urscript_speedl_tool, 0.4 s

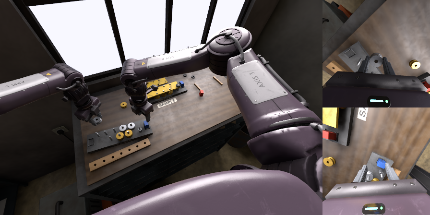R -89 555 375, 2 100 3, 75 0 -66, 53. L -330 566 360, 0 100 0, 31 0 95, 38. Base. Camera 659, 0 79 61, 100 0 0

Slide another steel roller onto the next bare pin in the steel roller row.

speedl(in_tool([0.192, 0.111, 0.002, 0.01, 0.10, 0.00]), a=5) # right
rq_move(133) # right
speedl(in_tool([-0.189, -0.018, -0.010, -0.01, -0.01, 0.12]), a=5) # left
rq_move(255) # left
set_base([0.000, 0.000, 0.000])
